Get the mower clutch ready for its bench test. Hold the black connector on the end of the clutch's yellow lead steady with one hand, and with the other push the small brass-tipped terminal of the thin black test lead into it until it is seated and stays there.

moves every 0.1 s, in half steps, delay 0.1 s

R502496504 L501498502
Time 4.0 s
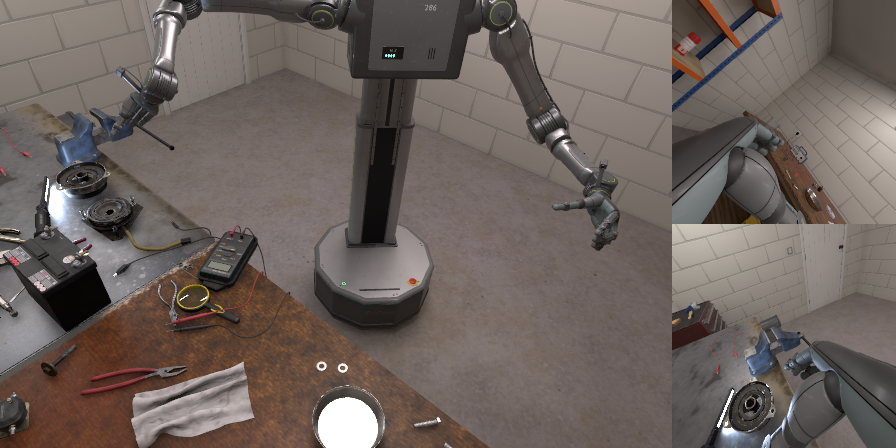C541 R340680561435571473480519596114t518487647i525624648m505625649r485625645l467623622e388602622 L666690478409501460460511591114t518513647i525376648m505376649r485375645l467377622e690691606

R504502498493506499500t500503501i500496501m500496500r500496500l500497501
R506512493483518497500t500506502i500497501m500498500
R509522487474526492500t500519504i500491503m500495501
R512528483469532490500t500501500i500499500m500499500l500501500
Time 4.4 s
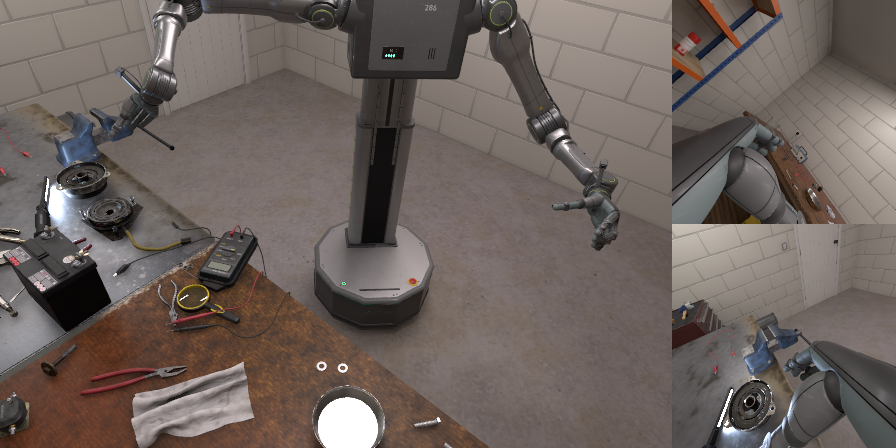C541 R341681560434570473486524596112t518492648i525621649m505622649r485621645l467620624e388604622 L666690478409501460460511591114t518513647i525376648m505376649r485375645l467377622e690691606

R513530481469534490500m500499500l501498502
R517532479469534490500l501498501 L504500503
R519532475471534489500l500499500
R522532472471534489500i500501500l499502499
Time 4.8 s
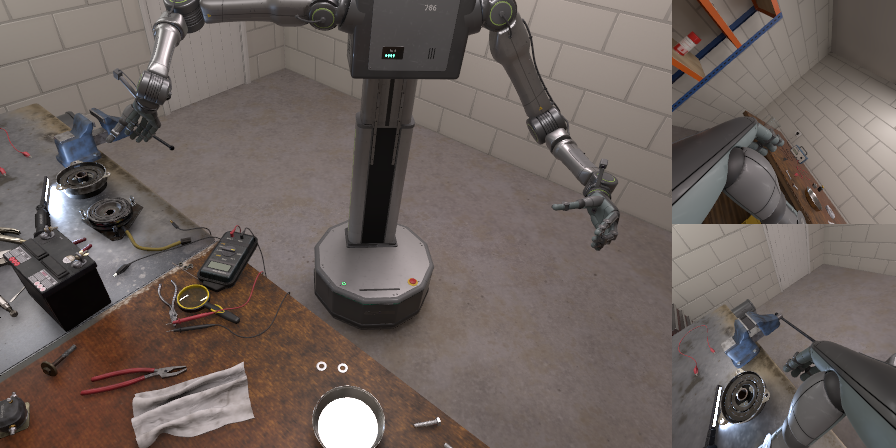C541 R343687556433569474506541591111t518492648i525620649m505621649r485621645l467618625e388612621 L666690478409501460460511591114t518513647i525376648m505376649r485375645l467377622e690691606

R526534470472534487500
R528534469472536487500l500501500
R530536466473536484500
R536536463473536484500
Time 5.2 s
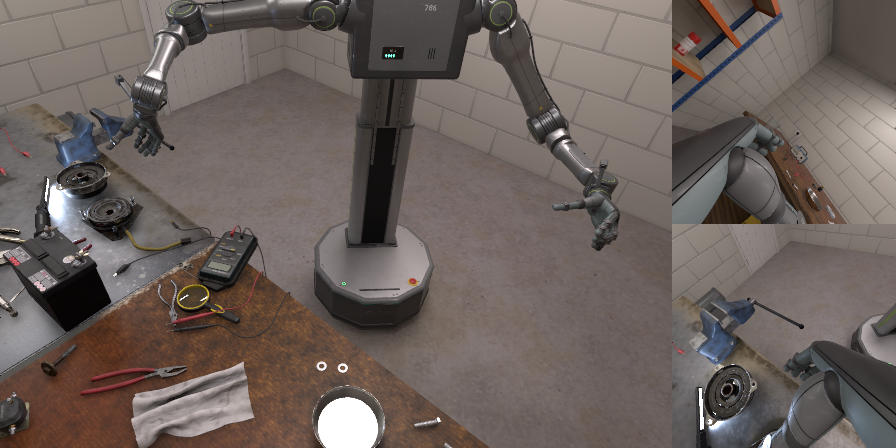C541 R346693551433570476527553580112t518491648i525621649m505621649r485621645l466621624e389620619 L666690478409501460460511591114t518513647i525376648m505376649r485375645l467377622e690691606

R539536460474536483500
R542536458476536482500
R545534455478536482500
R549534450478536482500
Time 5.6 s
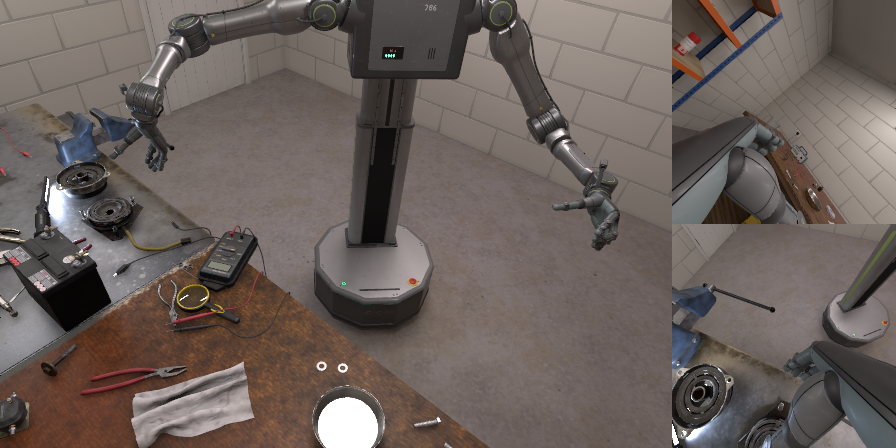C541 R353699544435574480549560564112t518491648i525621649m505621649r485621645l467620624e391629615 L666690478409501460460511591114t518513647i525376648m505376649r485375645l467377622e690691606

R555532448479536479500
R558532444479536479500
R563530442482536475500
R568528437482536475500
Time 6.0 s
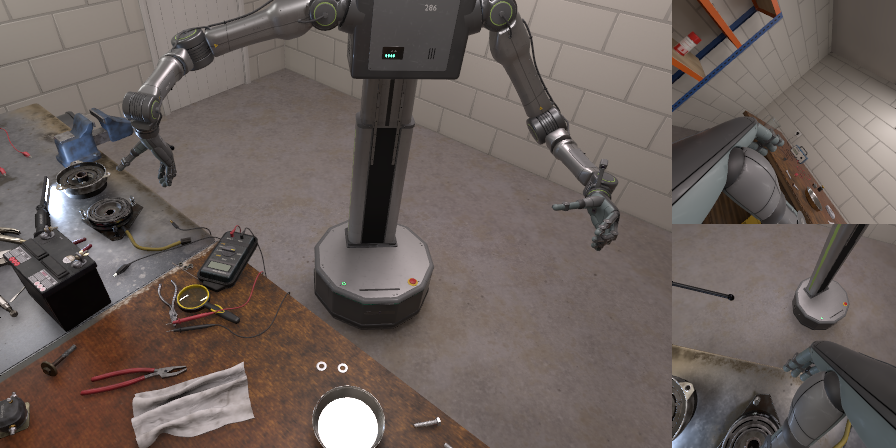C541 R362706535441579485567559544112t518491648i525621649m505621649r485621645l467620624e393637608 L666690478409501460460511591114t518513647i525376648m505376649r485375645l467377622e690691606

R572524433484534475500
R576522431485534474500
R581520429489534472500
R587516426490534469500
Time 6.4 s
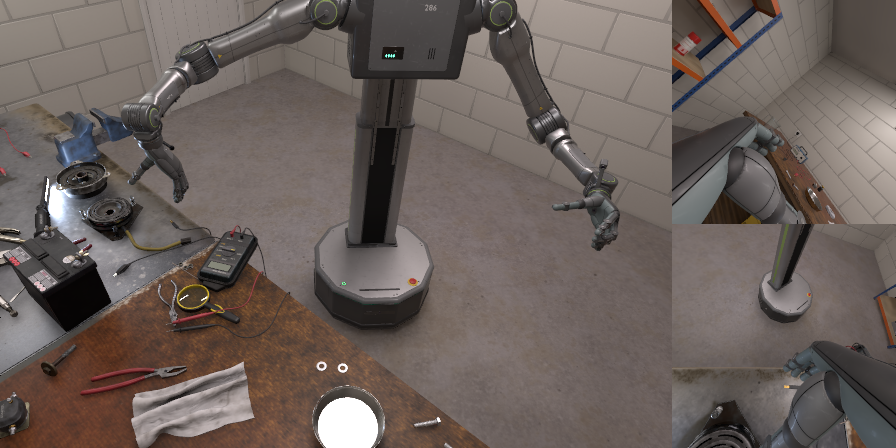C541 R374711524450586489583551523112t518491648i525621649m505621649r485621645l467620624e397645601 L666690478409501460460511591114t518513647i525376648m505376649r485375645l467377622e690691606

R592512423490534469500
R596508422492534468500
R599502420494532468500
R603498418495530467500
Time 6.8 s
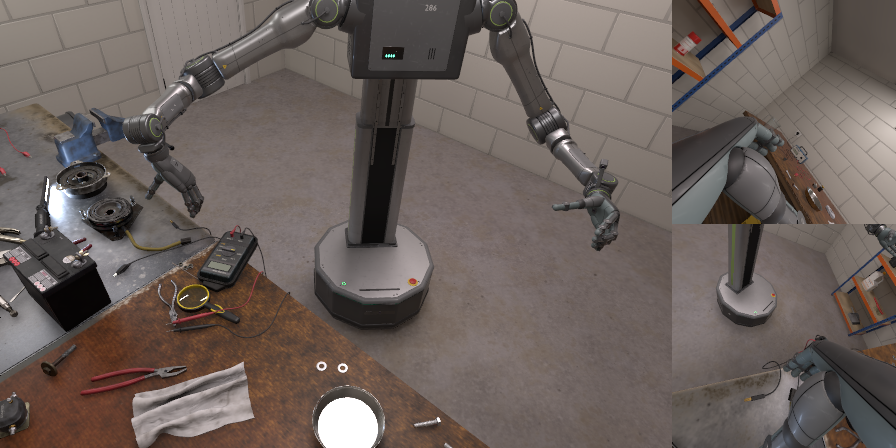C541 R390713511465593493593536503112t518491648i525621649m505621649r485621645l467620624e403651591 L666690478409501460460511591114t518513647i525376648m505376649r485375645l467377622e690691606

R606494419497528466500
R607492421500528467500
R606490424500524467500
R605492426502522471500
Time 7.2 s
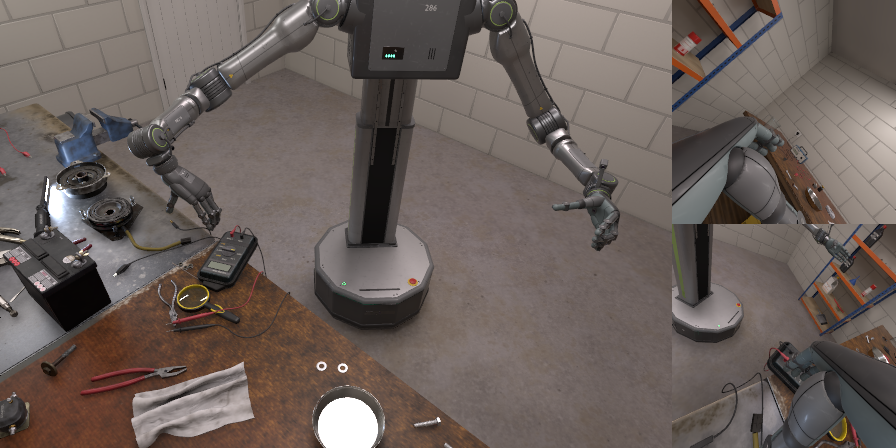C541 R408713497482598497598517487112t518491648i525621649m505621649r485621645l467620624e410656579 L666690478409501460460511591114t518513647i525376648m505376649r485375645l467377622e690691606

R598498432501518473500
R591506440502514477500
R581524451501510484500
R570544461
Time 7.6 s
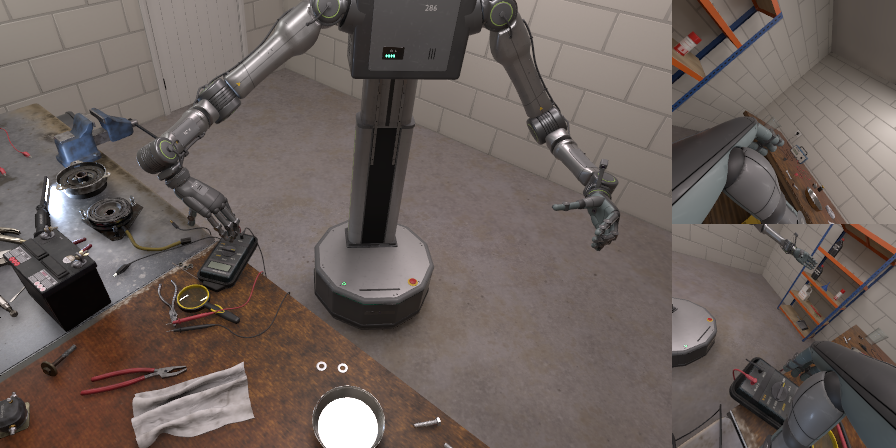C541 R423713487496600500597504478112t518491648i525621649m505621649r485621645l467620624e418660569 L666690478409501460460511591114t518513647i525376648m505376649r485375645l467377622e690691606

R552548475
hold
R513512499
hold
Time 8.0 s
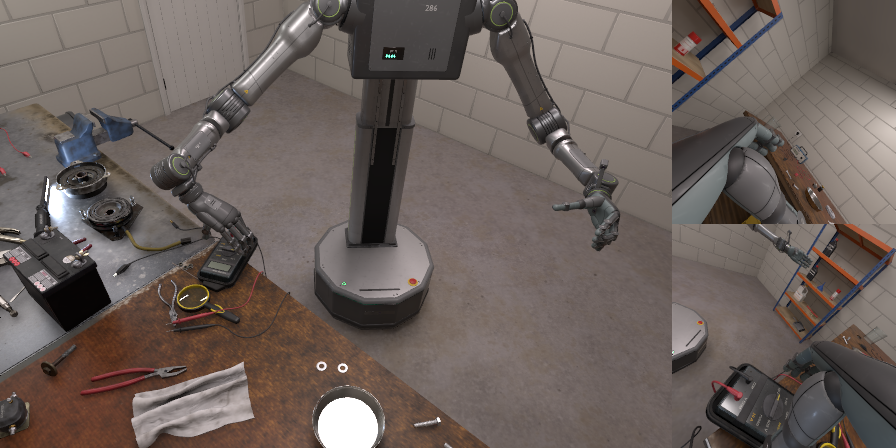C541 R433720481500600500597500476112t518491648i525621649m505621649r485621645l467620624e425665564 L666690478409501460460511591114t518513647i525376648m505376649r485375645l467377622e690691606

hold
hold
hold
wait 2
R502496504
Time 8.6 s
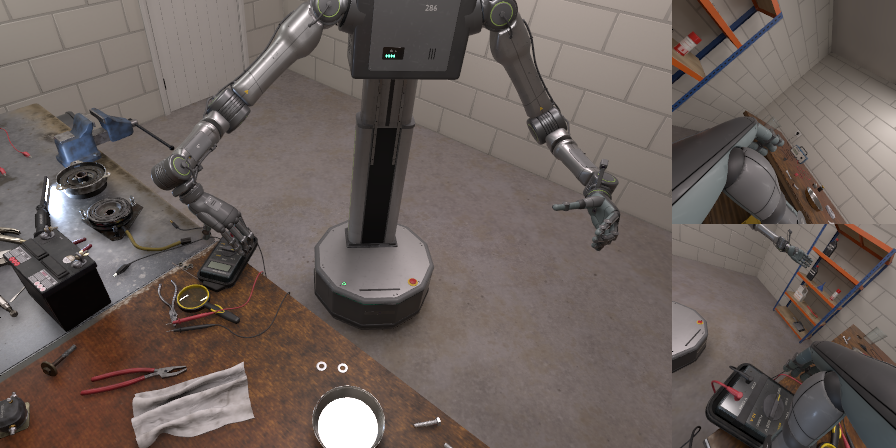C541 R433721481500600500597500476112t518491648i525621649m505621649r485621645l467620624e425665564 L666690478409501460460511591114t518513647i525376648m505376649r485375645l467377622e690691606

hold
hold
hold
R502514499t500498500i500502500m500502500r500502500l500501499
R503532496500502500500t500496499i500504499m500504500r500504500l500503498
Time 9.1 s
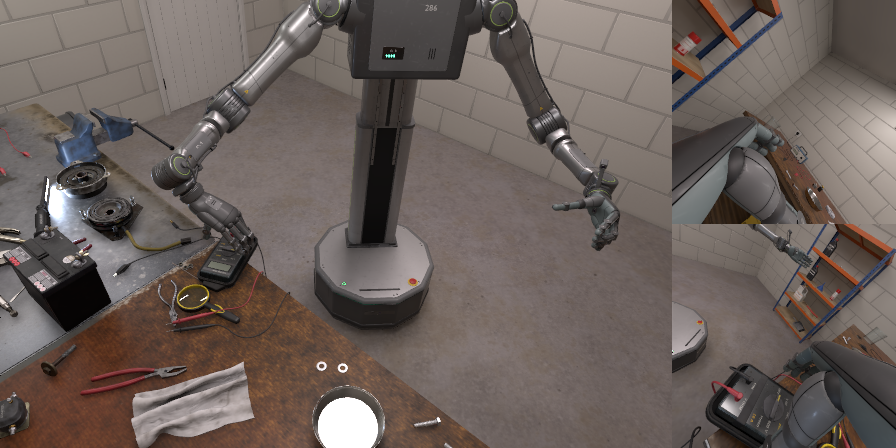C541 R433721481500600500597500476112t518491648i525621649m505621649r485621645l467620624e425665565 L666690478409501460460511591114t518513647i525376648m505376649r485375645l467377622e690691606

R503544496
R503546496500502500500l499504498
R502542499
R503538501
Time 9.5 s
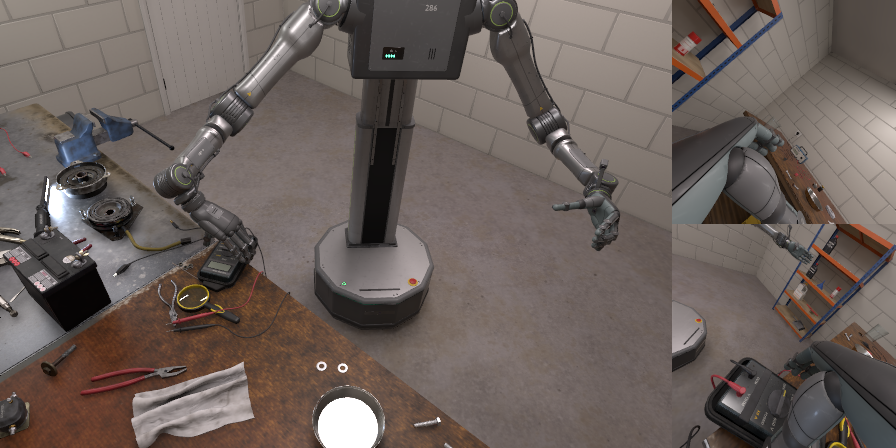C541 R433727480500600500597500475114t517488647i525624648m505624649r485625645l467620624e427667563 L666690478409501460460511591114t518513647i525376648m505376649r485375645l467377622e690691606

R503536501
R501532502
R499524503
hold
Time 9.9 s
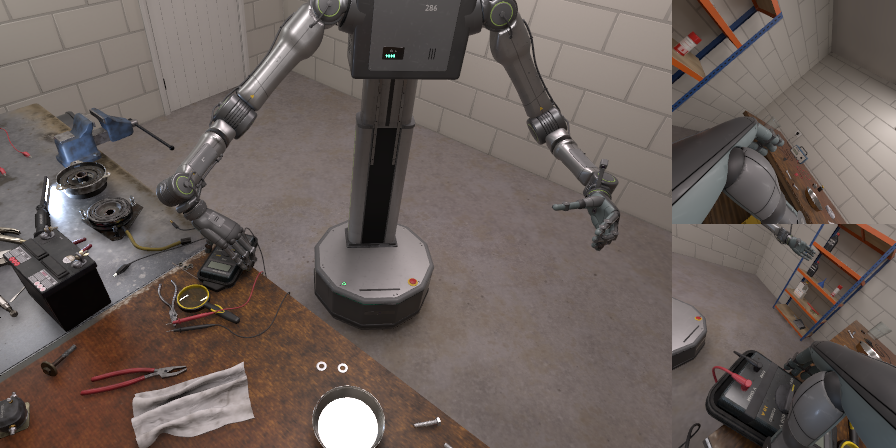C541 R433734480500600500597500474114t517487647i525625648m505624649r485625645l466623622e430668561 L666690478409501460460511591114t518513647i525376648m505376649r485375645l467377622e690691606

hold
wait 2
Rt500508501i500494501m500497500r500497500l500498501
Rt500511501i500491501m500493500r500493500l500495503
Rt500513501i500489501m500490500r500490500l501493504
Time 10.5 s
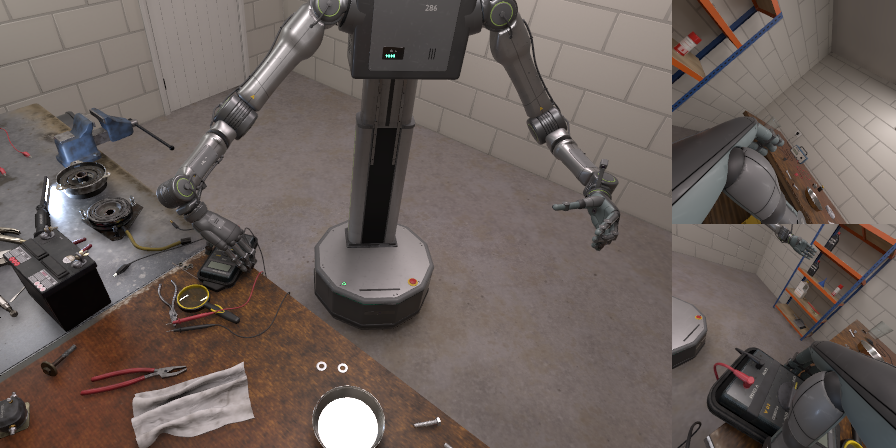C541 R433735480500600500597500475114t518489647i525623649m505624649r485624645l466622623e431668561 L666690478409501460460511591114t518513647i525376648m505376649r485375645l467377622e690691606

Rt500499500i500490500m500490500r500490500l501493503
Rt500503501i500499500m500501500r500495500
Rt501517502i500495501m500501500r500499500
Rt501533502i499491502m500499500r500499500
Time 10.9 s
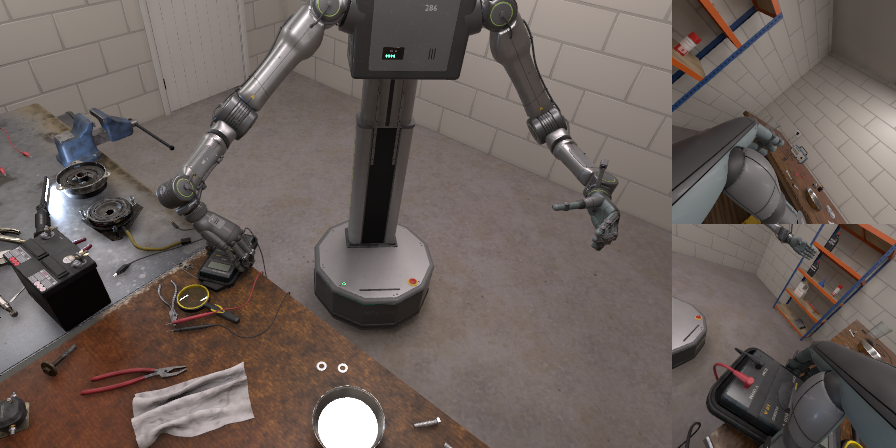C541 R433735480500600500597500475105t518492647i525614649m505615649r485614645l468611628e431669561 L666690478409501460460511591114t518513647i525376648m505376649r485375645l467377622e690691606

Rt501539500i499483502m500493500r500496500
Rt501535499i499480502m500492500
Ri500479502m500491500r501494501
Rt500534499r501493501
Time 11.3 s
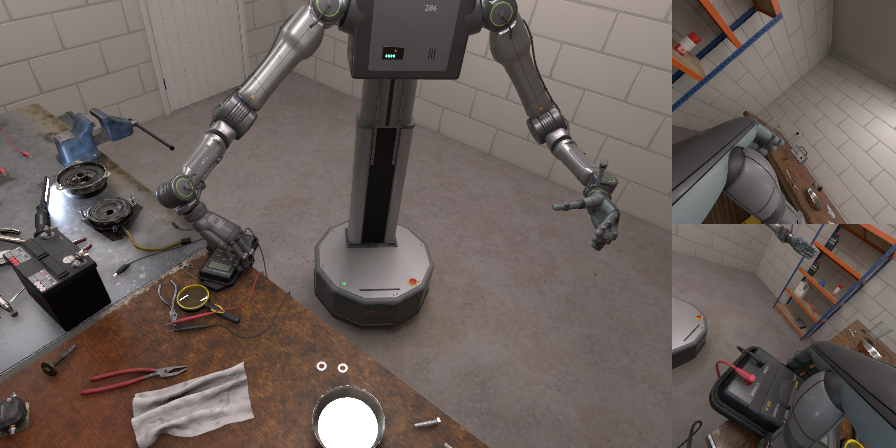C541 R433735480500600500597500475101t518499648i525617649m505617649r485616644l468609629e431668561 L666690478409501460460511591114t518513647i525376648m505376649r485375645l467377622e690691606

hold
Rr500494501
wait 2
R503488501
R503478501
R501460502
R502446504
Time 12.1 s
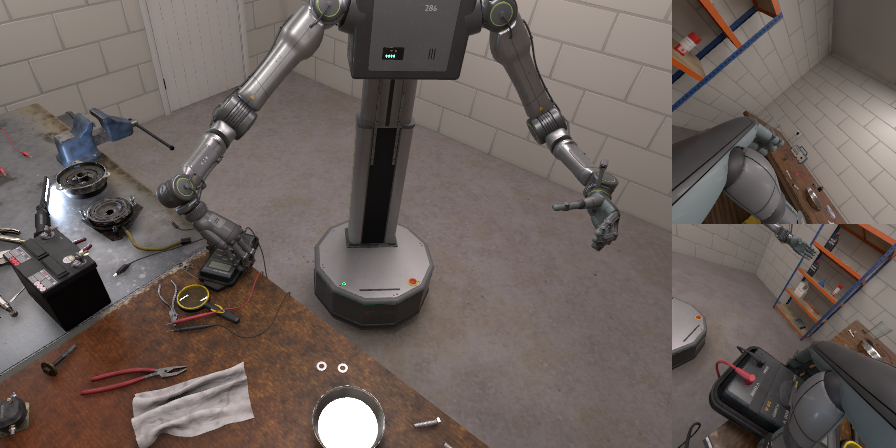C541 R433734480500600500597500474101t518498648i525616649m505617649r485616645l468609629e431668561 L666690478409501460460511591114t518513647i525376648m505376649r485375645l467377622e690691606

R500450504
hold
hold
hold
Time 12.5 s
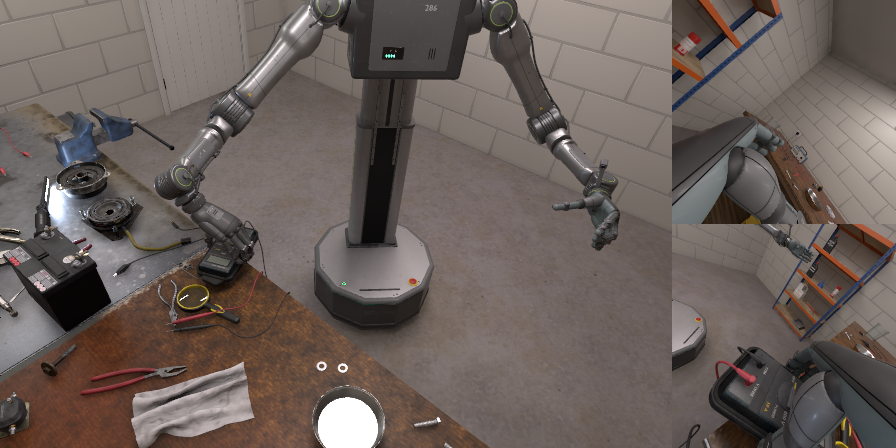C541 R433728480500600500597500474100t518498648i525616649m505616649r485616645l468609629e428667563 L666690478409501460460511591114t518513647i525376648m505376649r485375645l467377622e690691606

hold
hold
Rt499534499r501495500
hold
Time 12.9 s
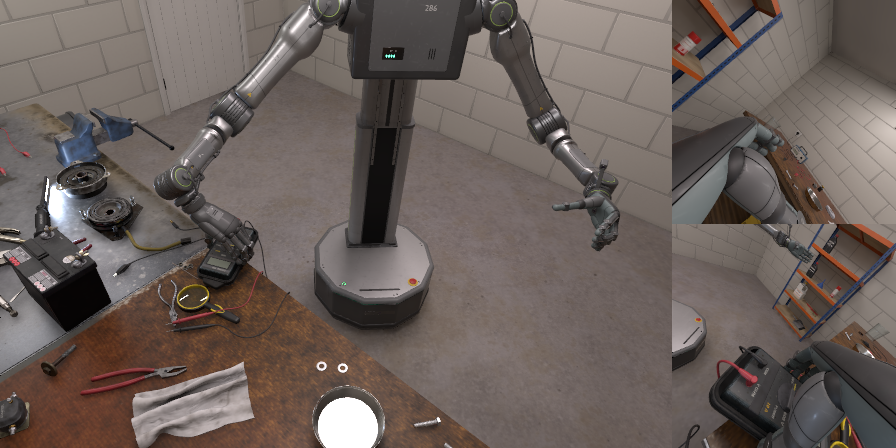C541 R433728480500600500597500474100t518499648i525616649m505617649r485615645l468609629e428667563 L666690478409501460460511591114t518513647i525376648m505376649r485375645l467377622e690691606

hold
R507466501
R514438498t500539499i499477502m501490501r500494501
R522416494498502501500t500541498i499476502
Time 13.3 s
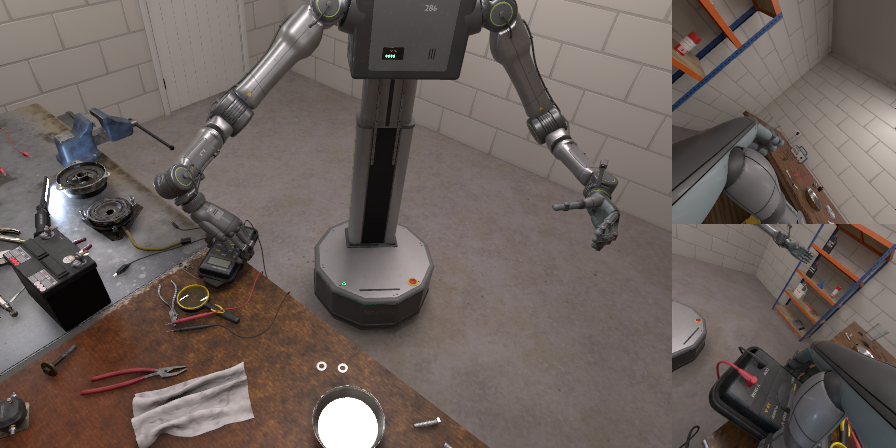C541 R433727480500600500597500474100t517499648i525616649m505617649r485615644l468609629e428667563 L666690478409501460460511591114t518513647i525376648m505376649r485375645l467377622e690691606

R526414490500504500500
R540422477500510500500t501541498
R556434458499516498500
R571450440499522498500
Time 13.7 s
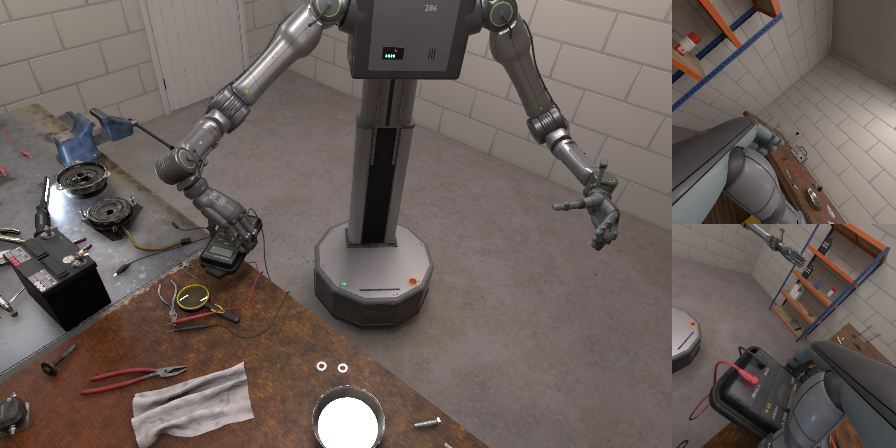C541 R437714478500600500596500472100t517499648i525616649m505617650r485615645l468609629e425664563 L666690478409501460460511591114t518513647i525376648m505376649r485375645l467377622e690691606

R582466426500528500500
R588478419500532500500
R591484415498534501500
R589486416498534501500
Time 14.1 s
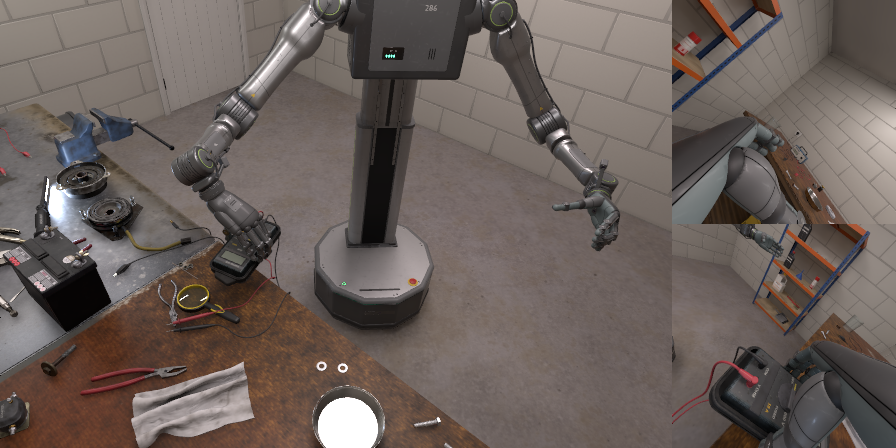C541 R452708465500600501590500456100t517499648i525616649m505617650r485615645l468609629e432665556 L666690478409501460460511591114t518513647i525376648m505376649r485375645l467377622e690691606

R589488416498534501500
R589488416497534499500
R591488415497534499500
R589488416497532499500
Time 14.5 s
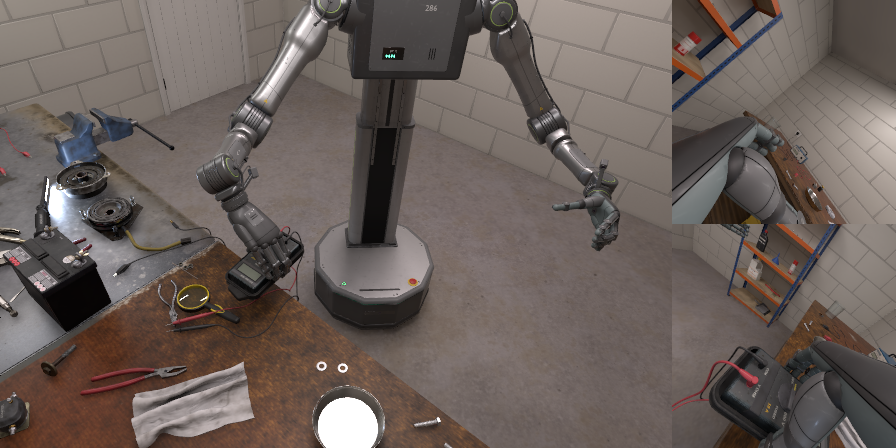C541 R466707450500600501580500439100t517499648i525616649m505617650r485615645l468609629e444666547 L666690478409501460460511591114t518513647i525376648m505376649r485375645l467377622e690691606

R589488416498532501500
R589490416498532501500t502541498m500489500
R589490416496534502500
R589488416496534502500
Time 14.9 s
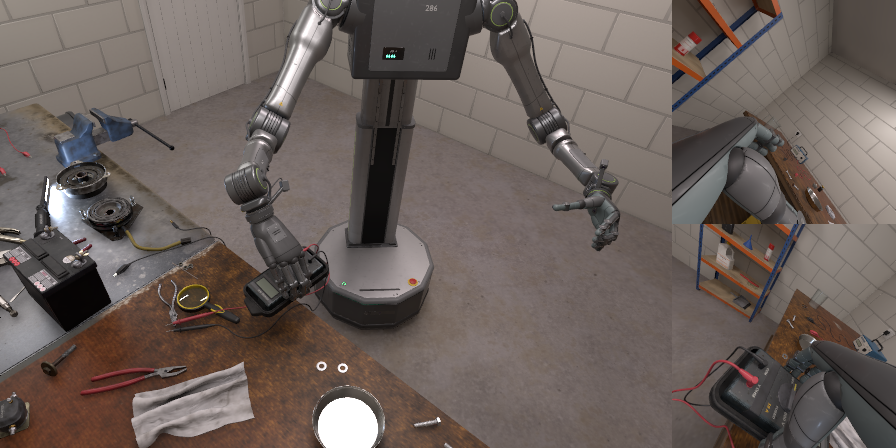C541 R481706436501600501567500426100t517499648i525616649m505617650r485615645l468610629e458664537 L666690478409501460460511591114t518513647i525376648m505376649r485375645l467377622e690691607

R584488421496532502500
R560490445498522501500
R533492471
hold
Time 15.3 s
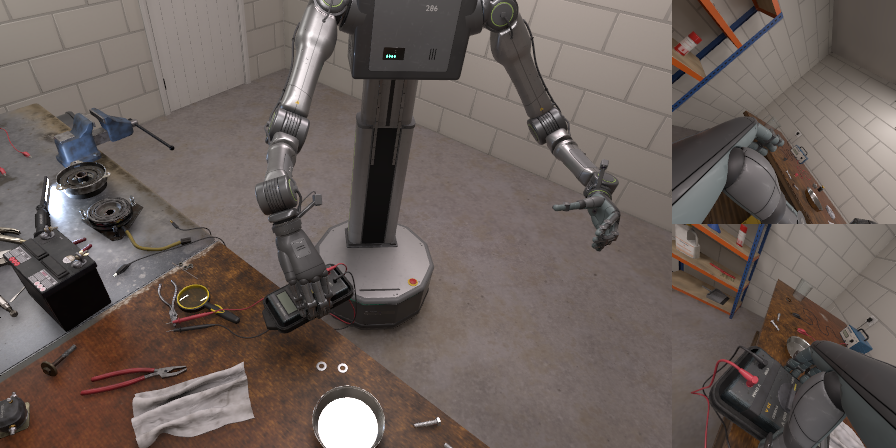C541 R494705423500600501554501416100t517499648i525616649m505617650r485615645l468610629e472659528 L667690478409501460460511591114t518513647i525376648m505376649r485375645l467377622e690691607

hold
hold
hold
R500494504498500501500
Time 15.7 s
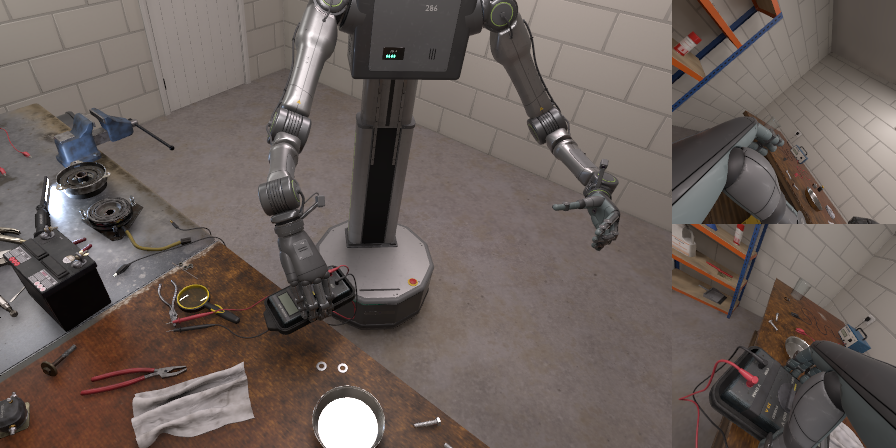C541 R494705423500600500553500415100t517499648i525616649m505617650r485615645l468610629e474658527 L666690478409501460460511591114t518513647i525376648m505376649r485375645l467377622e690691607

hold
hold
hold
R497496504
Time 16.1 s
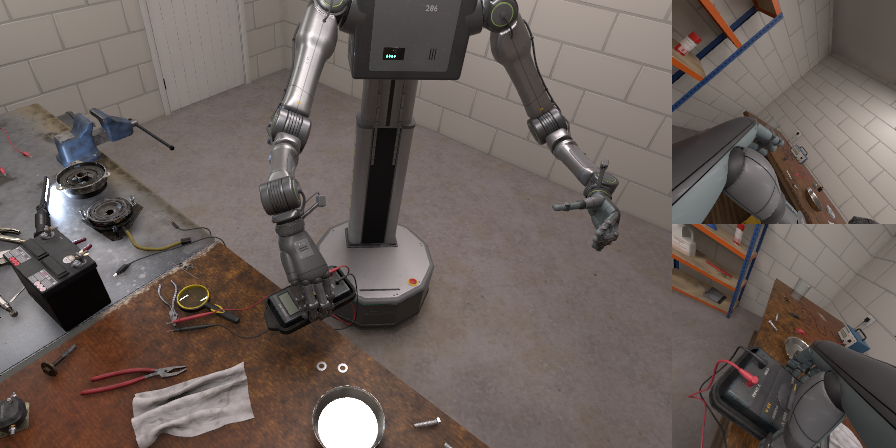C541 R495705423500600500553500415100t517499648i525616649m505617650r485615645l468610629e474659528 L667690478409501460460511591114t518513647i525376648m505376649r485375645l467377622e690691607

hold
hold
hold
Rt503541498i499475502
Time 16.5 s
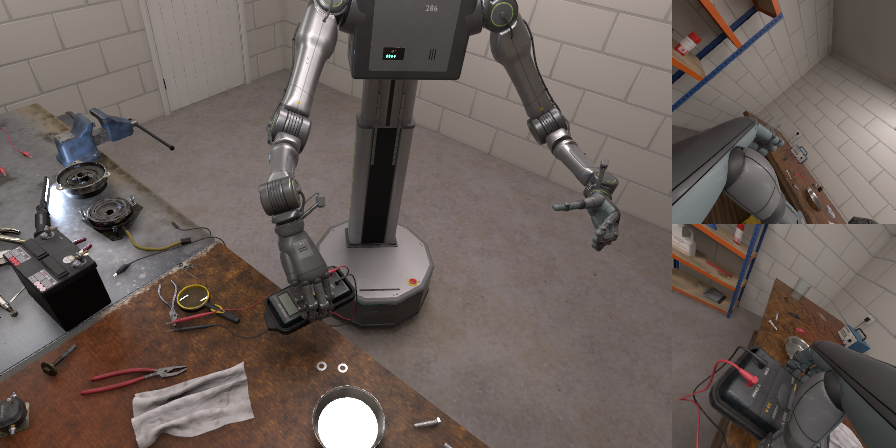C541 R494705423500600500553500415100t517499648i525616649m505617650r485615645l468610629e474659528 L666690478409501460460511591114t518513647i525376648m505376649r485375645l467377622e690691607

R500496504 L499498503
R500506504e506500493 L499508503e496512491
R500522504e506516493 L499524503e496528491
R500540504e506532493 L499544503e496544491
